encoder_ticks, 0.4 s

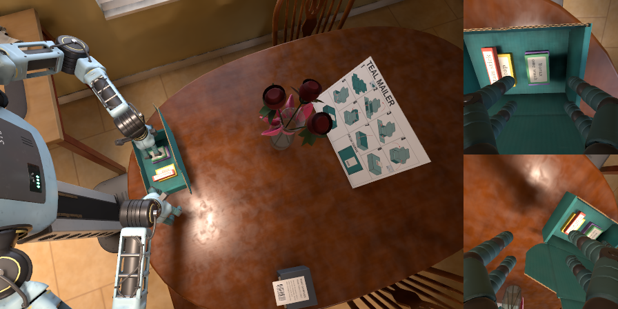R joints 53 66 -72 137 65 -79 -50, 342 -173 976, 10 14 -98, -49 87 8, 67, tips 18 -42 131, 19 42 131, -19 42 131, -19 -42 131. L joints 39 34 -74 114 45 -91 -20, 345 75 872, 3 -2 -100, 6 100 -1, 64, tips 19 40 131, 19 -40 131, -19 -40 131, -19 40 131. Torso joints 797. Base. Camera 505 -310 1825, 11 24 -96, 93 -37 1
2648,2804,1223,3607,2792,1149,1476,67,18,-42,131,19,42,131,-19,42,131,-19,-42,131,2494,2430,1201,3342,2563,1015,1819,64,19,40,131,19,-40,131,-19,-40,131,-19,40,131,797,0,0,2048

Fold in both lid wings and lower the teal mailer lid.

2660,2843,1247,3568,2873,1257,1109,68,18,-42,131,19,42,131,-19,42,131,-19,-42,131,2531,2715,1264,3571,2658,1142,1487,67,19,42,131,19,-42,131,-19,-42,131,-19,42,131,797,0,0,2048
